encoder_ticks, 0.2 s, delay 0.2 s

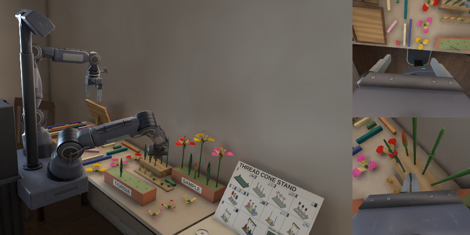R joints 25 63 29 79 -12 24 -65, 640 -119 106, 37 56 -74, 83 -55 0, 2. L joints -18 9 1 91 -19 87 21, 404 189 425, 0 0 -100, 0 -100 0, 110. Torso joints 577. Base. Camera -552 -1445 925, 68 67 -30, 72 -69 8
2333,2765,2383,2944,1908,2318,1310,2,1847,2151,2061,3084,1830,3035,2288,110,577,0,0,2048

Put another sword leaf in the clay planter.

2323,2710,2389,2958,1918,2350,1333,0,1847,2151,2061,3085,1830,3035,2288,110,577,0,0,2048
